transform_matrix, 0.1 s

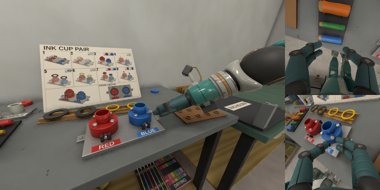R 405 -189 64, 55 61 -57, 52 -78 -33, 17, tips 0 -18 145, 12 16 147, -12 16 147. L 396 248 115, -1 2 -100, 29 -96 -2, 53, tips 0 36 146, 12 -35 146, -12 -35 146. Base. Head -23 20. Camera 193 -37 208, 86 -37 -34, -40 -92 0
right matrix: 0.646 0.525 0.554 0.405 0.114 -0.784 0.610 -0.189 0.755 -0.331 -0.567 0.064; gripper: 0.017; thumb: 0.000 -0.018 0.145; index: 0.012 0.016 0.147; middle: -0.012 0.016 0.147
left matrix: 0.956 0.293 -0.008 0.396 0.293 -0.956 0.021 0.248 -0.001 -0.023 -1.000 0.115; gripper: 0.053; thumb: 0.000 0.036 0.146; index: 0.012 -0.035 0.146; middle: -0.012 -0.035 0.146
base: 0.000 0.000 0.000
head: -0.408 0.350

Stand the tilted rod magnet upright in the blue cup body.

right matrix: 0.646 0.524 0.555 0.406 0.112 -0.784 0.611 -0.189 0.755 -0.332 -0.565 0.064; thumb: 0.000 -0.017 0.146
left matrix: 0.956 0.293 -0.008 0.396 0.293 -0.956 0.022 0.248 -0.001 -0.023 -1.000 0.114; index: 0.012 -0.036 0.146
head: -0.406 0.350
